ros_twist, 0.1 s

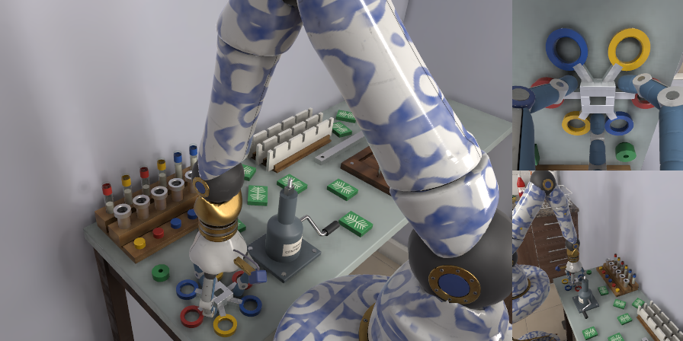R 378 61 17, 0 0 -100, 51 86 0, 51, tips 0 -33 147, 29 17 147, -29 17 147. Base. Camera -12 408 653, 55 -60 -58, -71 -70 5

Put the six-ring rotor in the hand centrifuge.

twist: {linear: {x: 0.000, y: 0.000, z: 0.000}, angular: {x: 0.00, y: 0.00, z: 0.00}}
gripper: {position: 0.043}
thumb: {thumb_x: 0.000, thumb_y: 0.022, thumb_z: 0.000}
index: {index_x: -0.019, index_y: -0.006, index_z: 0.000}
middle: {middle_x: 0.019, middle_y: -0.006, middle_z: 0.000}
cmd_vel: {linear: {x: 0.000, y: 0.000}, angular: {z: 0.00}}
